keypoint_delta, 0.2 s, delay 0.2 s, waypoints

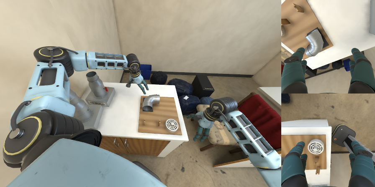R 313 541 212, -11 99 -2, -6 -3 -100, 112, tips 19 -66 131, 19 66 131, -19 66 131, -19 -66 131. L -18 473 479, 11 98 18, -83 -1 56, 112, tips 18 66 131, 19 -66 131, -19 -66 131, -19 66 131. Base. Head 32 48. Camera 713, 0 75 66, 100 0 0

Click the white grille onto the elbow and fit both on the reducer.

R434558568464496497532503502t500500500i500500500m500500500r500500500 L565589480511498508506496500t500499500i500501500m500501500r500500500 B500499500
